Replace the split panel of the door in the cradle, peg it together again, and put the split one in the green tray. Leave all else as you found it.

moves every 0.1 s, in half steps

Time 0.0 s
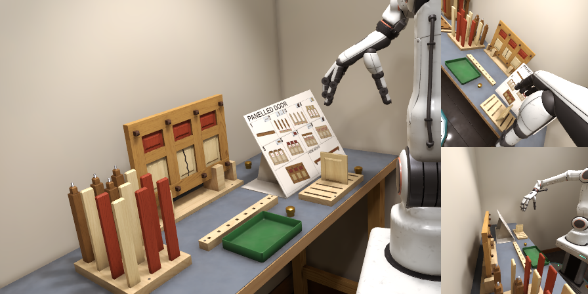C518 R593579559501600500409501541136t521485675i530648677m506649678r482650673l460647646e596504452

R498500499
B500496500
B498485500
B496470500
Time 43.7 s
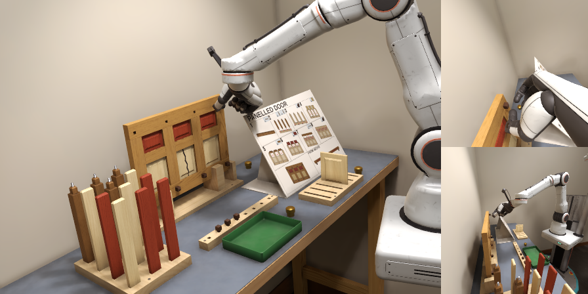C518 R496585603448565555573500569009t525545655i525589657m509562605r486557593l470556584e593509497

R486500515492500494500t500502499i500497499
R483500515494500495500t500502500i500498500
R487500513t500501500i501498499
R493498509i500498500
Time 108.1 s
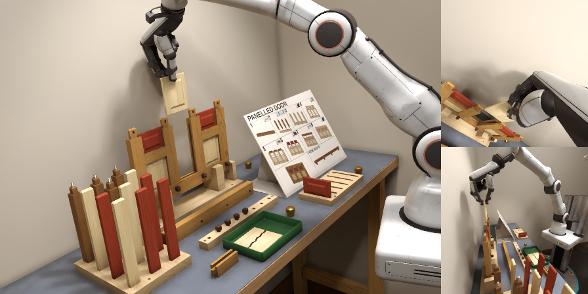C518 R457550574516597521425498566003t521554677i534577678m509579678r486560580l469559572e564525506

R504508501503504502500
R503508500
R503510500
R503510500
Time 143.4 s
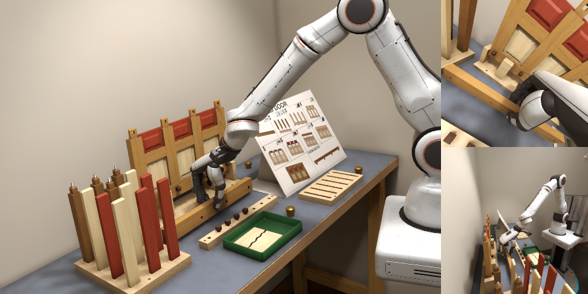C518 R479644550500600500423499563016t521547677i534583678m509584678r486557585l470558577e581514500

R501410498
R501396498r500501496l500501497
R498378499
R497368498498500499500
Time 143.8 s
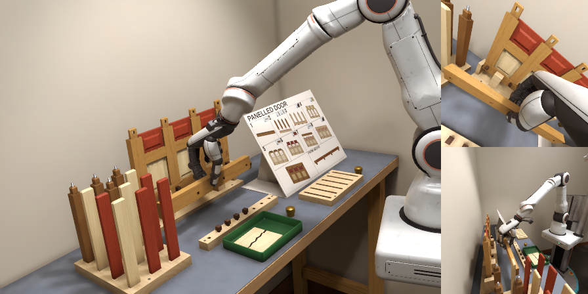C518 R478623550499600501423499564016t521547677i534583678m509584678r486558581l469559574e591509495

R497360498t504529490r500502499l500500499
R498364499
R498360499
R499360502498502499500r499502499
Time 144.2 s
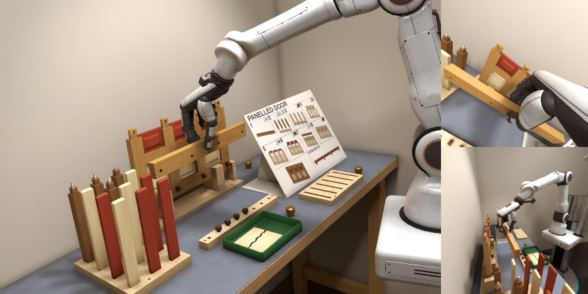C518 R478594550499600501423499564016t521547677i534583678m509584678r486560580l469559573e599506491

R494372508
R488392519
R481416531
R474436543
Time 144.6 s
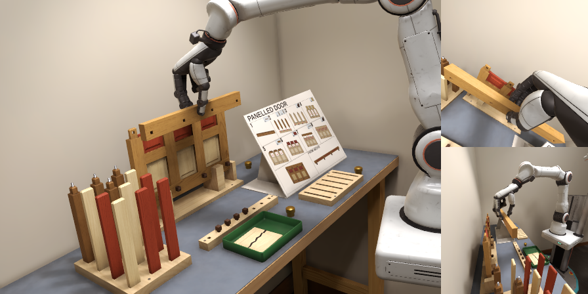C518 R475570553500600500424500565016t521547677i534583678m509584678r485561579l469559573e598507492

R466462557500502500500
R459480569
R455494574
R455500574
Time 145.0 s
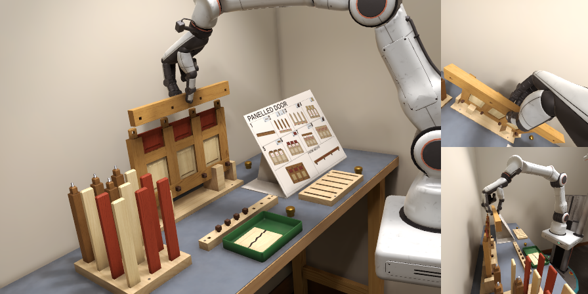C518 R466565568501600500424501565016t521547677i534583678m509584678r485561579l469559573e585512501

R466506557
R479510540
R491510518
R499508504
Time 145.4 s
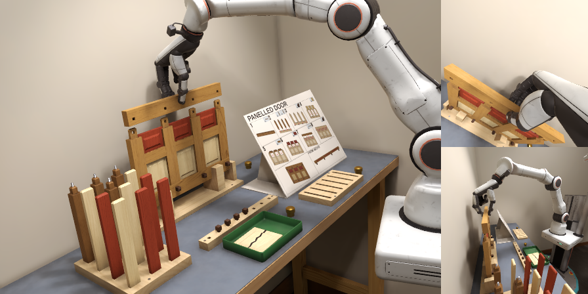C518 R460568577501600499424501565016t521547677i534583678m509584678r485561579l469559573e577518507

R501504498
hold
R503498500502500501500
hold
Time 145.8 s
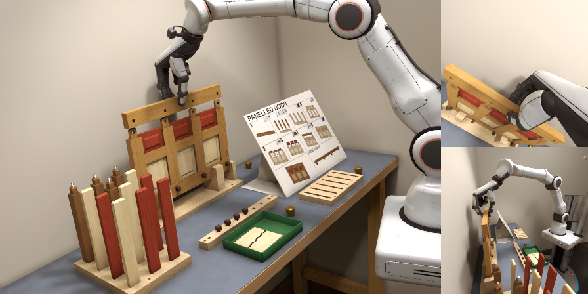C518 R460569577500600500424500565016t521547677i534583678m509584678r485561579l469559573e577517507

hold
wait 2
R502496497
hold
hold
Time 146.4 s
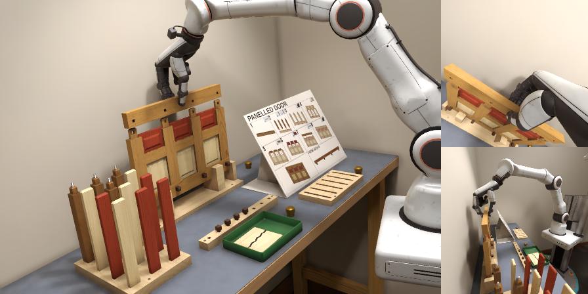C518 R460569577500600501424499565016t521547677i534583678m509584678r485561579l469559573e578517507

hold
R504498498
R504500498499502502500
R504502498500504503500
R504506501
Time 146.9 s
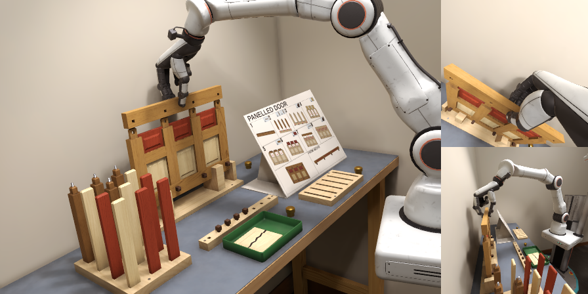C518 R460569577499600500425499566016t521547677i534583678m509584678r485561579l469559573e578517506

R503506500
R503508500
R503508500
R503508500
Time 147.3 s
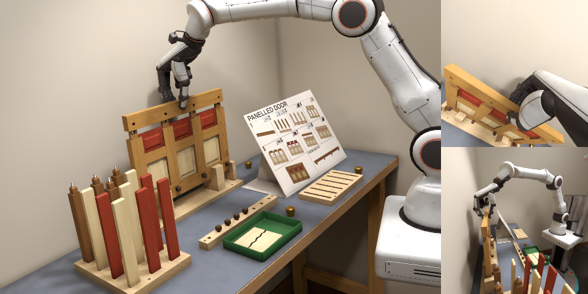C518 R460572577499600501425499566016t521547677i534583678m509584678r485561579l469559573e579516506

R503508500
R503508500
R503508500
R503506500
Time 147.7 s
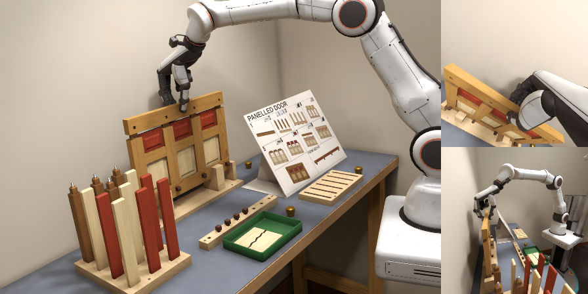C518 R460574577499600501425499566016t521547677i534583678m509584678r485561579l469559573e579516506

R503506500
R503506500
R503508500
R503508500
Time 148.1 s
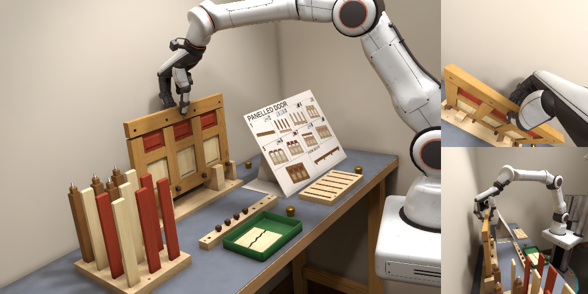C518 R460577577499600501425499566016t521547677i534583678m509584678r485561579l469559573e579516506

R503506500
R503504500
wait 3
Rt502515495i499491497m500493497
Rt500499500i500499500m500499500
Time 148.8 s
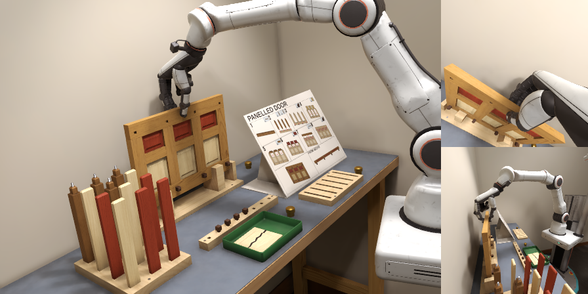C518 R460577577498600501425498566016t521547677i534583678m509584678r485561579l469559573e579516506

R503496500i500501500m500501500
R502486497t500499500i500502500m500502500
R504466498t500499500i500503500m500503500
R509446495t500498500i500503500m500503500
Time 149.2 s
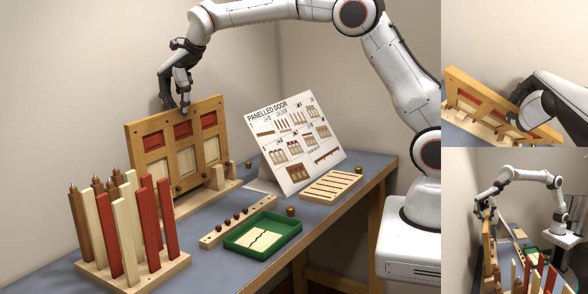C518 R460575576499600501425499566022t521543677i534586679m509587678r485561579l469559573e579516506

R528448477t500493500i499509500m500508500r500498505l501498503
R549464457t500494500i500509500l501497505
R566482445m500505500r500497509l501498508
R570494443t500499500i500502500m500502500r500499506l500499505
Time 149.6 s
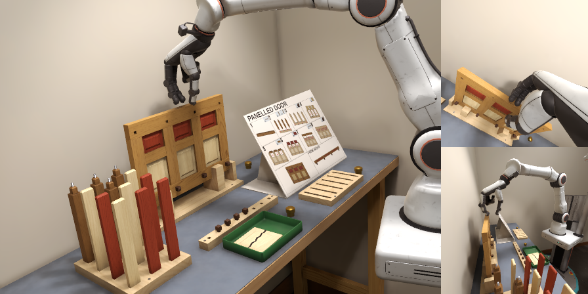C518 R469567569498600501425498567036t521537677i534595679m509594678r486559585l469556578e589510499

R553498455r500500505l501500502
R533500470r500500503l501500502
R515500487r500500503l501500502
Rr500500503l500500502
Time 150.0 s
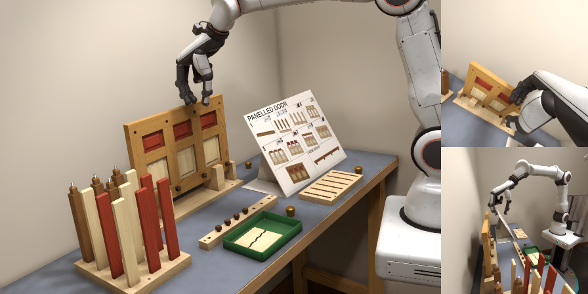C518 R477567562498600501425498567037t521537677i534596679m509595678r486558591l469556582e598507494

Rr500499502l500500502
Rr500499502
hold
Rt500495501i499507501m499495497l501500501
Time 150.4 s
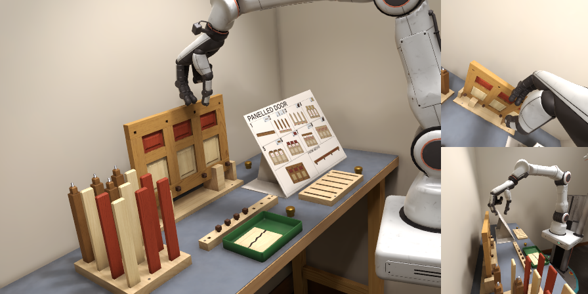C518 R477567562499600501425498566037t521537677i534596679m509595678r486557594l469556584e598507494

Rt500479503i497525503m498477480
Rt501466502i494536502m498470457
Rt500456497i490541496m500475442
Rt500467495m501490452
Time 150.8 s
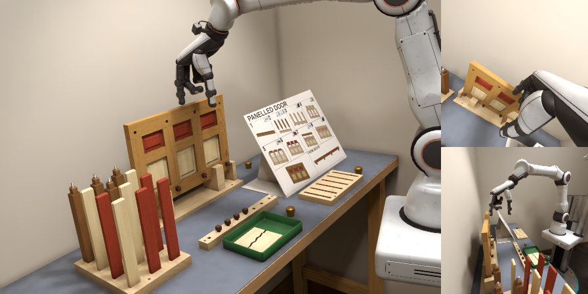C518 R477567562499600501425499566065t521510680i529627682m507566644r486557594l470556584e598507494

Rt500481496i494515496m502497477
Rm501499492
Rm500501496
hold
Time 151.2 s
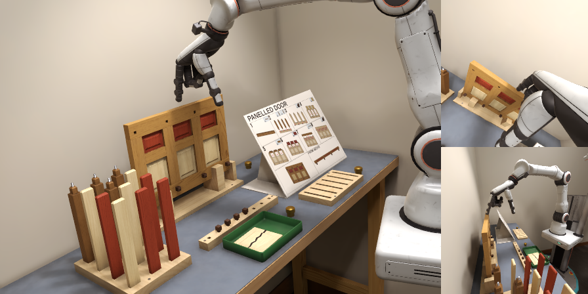C518 R477567562499600501425499566099t521484675i521648676m509560608r486557594l470556584e598507494

Rm500501498
hold
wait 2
R508512496504502498500t500508502i500491502
R516528489509502495500t500513502i500485502
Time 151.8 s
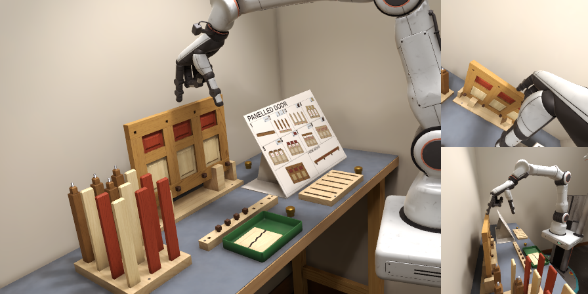C518 R477567562499600501425498567100t521484675i521648676m509562605r486557594l470556584e598507493

R524556478516500489500t500516501i500484501
R533580470522500484500t500511500i500488500
R539604462528502481500t500509500i500489500
R546618457532502479500t500511500i500488500
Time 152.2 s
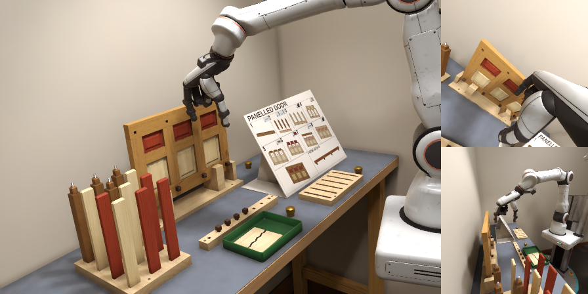C518 R485584556510598517426496567070t521503677i521627678m509562605r486557594l470556584e602506489

R547622456533502477500t500511500i500488500
R549624457534502476500t500510500i500488496
R548624458534502476500t500509500i500488488
R548626458534502476500t500509496i502488480
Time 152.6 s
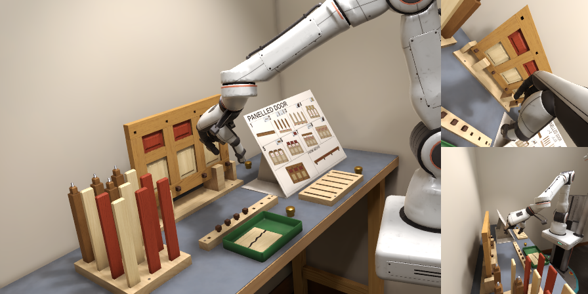C518 R496611548526588540426491566048t521516677i521609673m509562605r486557594l470556584e597506487

R545624462531500476500t500509491i502490483
R543618465529500479500t501510483i502490491
R531600473521502486500t501507485i501490498
R519578485512502491500i501494500
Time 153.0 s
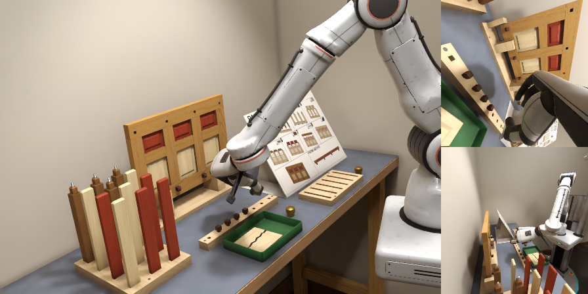C518 R504633542537574556425488565030t523528664i524597656m509562605r486557594l470556584e579513484

R508550496504500495500t501507493i501495500
R504530501t502511496i501496500
R502512501i500496500
Rt501507499
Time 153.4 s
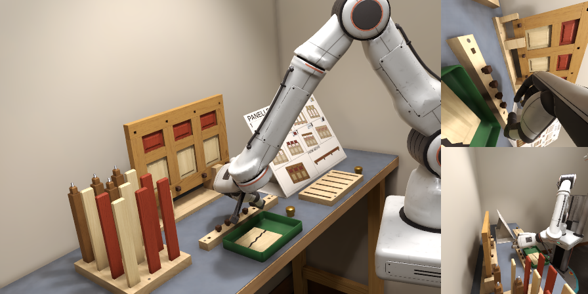C518 R506643541539571559424488564015t524539655i525590657m509562605r486557594l470556584e573516484

Rt500502500
Rt500502500
R503498500t500502500
R503500500t500500499i500498499
R502508501498502499500t500501500i500497500
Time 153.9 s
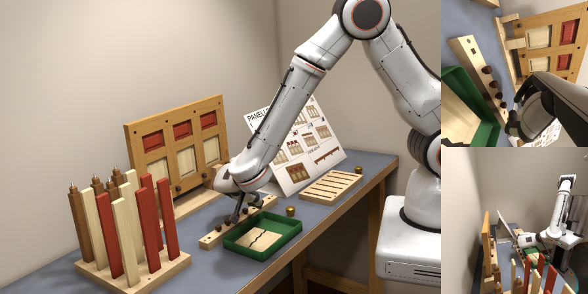C518 R506643541539571558424488564011t524543654i525589657m509562605r486557594l470556584e573516484

R502520501497502498500i500499500
R502526501t500504499i500497498m500500498r500500498l500500499
R502526501t500504500i500499500m500500501r500500499l500499500
R502518501t500502499i500497499m500501500
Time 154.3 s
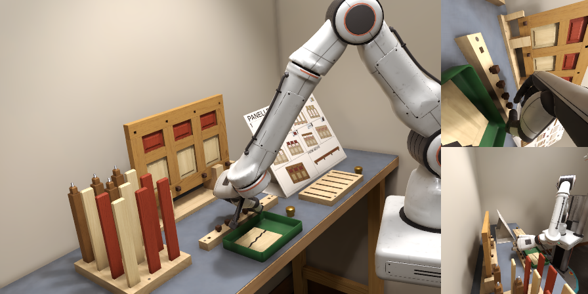C518 R506648541540572557425490565007t524546654i525586656m509561604r486557593l469556584e569518484

R502512501t500500501i500499501m500500502r500500501
Rt500503500i501495500m500500501
Rt500504501
R503498500t500504500i501495500
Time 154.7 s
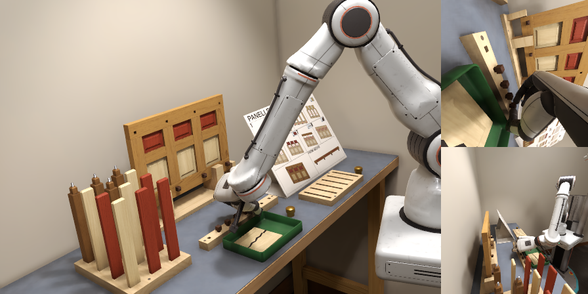C518 R506650541540572557425490565003t525548654i526583657m509561605r486557594l469555584e568519484

Rt500504500i500495500
Rt500499500i500499500
Rt500502498i500498498m500500498r500500499l501501499
Rt501505497i501495496m500499495r500500496l501501496
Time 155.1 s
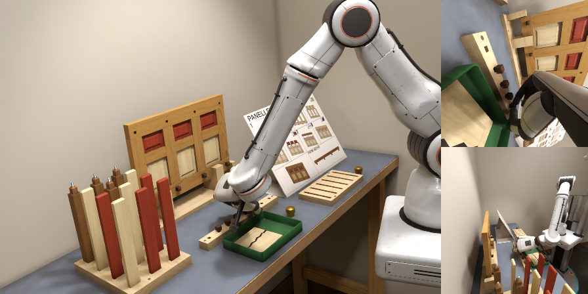C518 R506650541540572557425490565001t524549655i526581657m509561605r486557594l469555584e568519484

Rt501507497i501494497
R502492501m500500495r500500496l501501496
R502484501t501507498i501494498m500500495r500500496l501501496
R502470501r500500496
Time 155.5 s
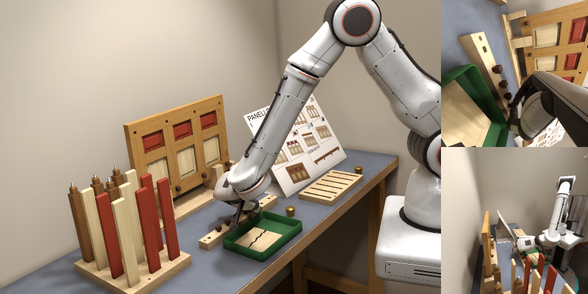C518 R506648541540572557425490565000t525551654i526580656m509561598r486557588l470557579e569518484

R502456501499502502500i501493497m500500496r500501496l500501497
R502442507498506509500m500500496r500501496l500501497
R501428518498514519500
R501410534497524533500m500501496r500501496l500501497
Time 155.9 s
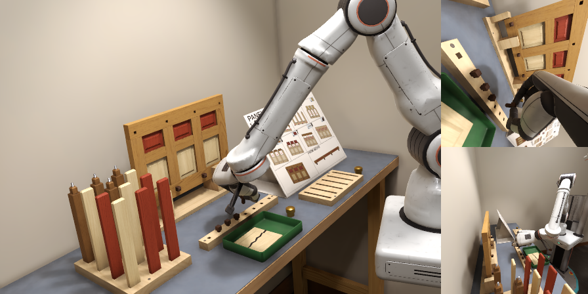C518 R505637543538575554429486569000t525551654i526580656m509561593r486558583l470558575e578513485

R500396546497534546500
R500388556497542556500
R500392561496544560500m500502498r499502499l500501499
R503400568496546563500
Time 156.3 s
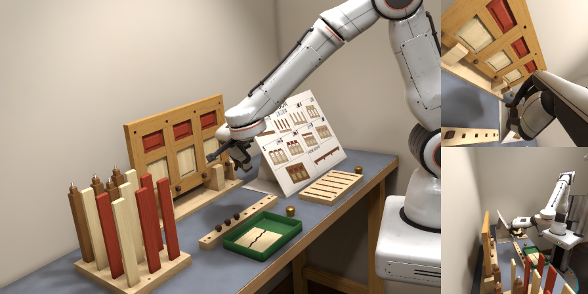C518 R504615553519588543462466586000t525551654i526580656m509563590r486559581l469559573e593508487

R505412572496546563500
R505432578498544562500r500502499
R506444583499546563500
R507456582498546562500
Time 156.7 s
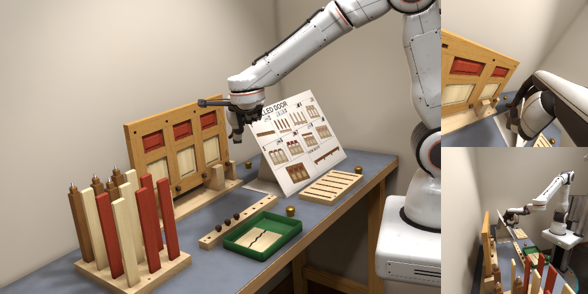C518 R503599570488592538511463592000t525551654i526580656m509564589r486561580l469560572e600506488

R508460585496546563500
R508462585496546563500
R506464583498546562500
R501468577500542556500
